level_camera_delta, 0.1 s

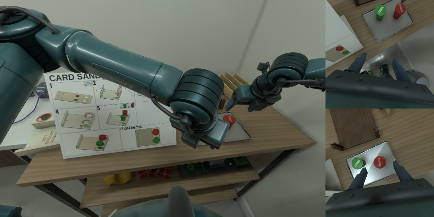R 290 311 373, 3 90 43, 100 0 -6, 74. L 99 291 222, 25 90 35, 83 -1 -56, 74. Base. Head 6 40. Camera 445, 0 64 77, 100 0 0

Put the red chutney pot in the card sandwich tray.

R500509503 L500500500 B500500500
